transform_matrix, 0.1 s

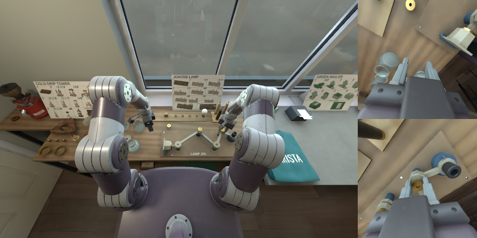R 445 -310 95, 0 0 -100, -56 -83 0, 29. L 436 190 150, -1 0 -100, -93 -36 1, 44. Base. Head 0 54. Camera 15 1 823, 58 0 -81, 0 -100 0
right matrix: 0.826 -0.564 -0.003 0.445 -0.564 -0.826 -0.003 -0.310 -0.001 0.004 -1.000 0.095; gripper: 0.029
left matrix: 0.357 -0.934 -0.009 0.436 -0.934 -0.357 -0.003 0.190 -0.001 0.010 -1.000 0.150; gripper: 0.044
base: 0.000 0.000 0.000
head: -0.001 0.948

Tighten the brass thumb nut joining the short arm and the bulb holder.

right matrix: 0.456 -0.890 -0.005 0.444 -0.890 -0.456 -0.001 -0.311 -0.001 0.005 -1.000 0.091; gripper: 0.000
left matrix: 0.357 -0.934 -0.009 0.436 -0.934 -0.357 -0.001 0.190 -0.002 0.009 -1.000 0.150
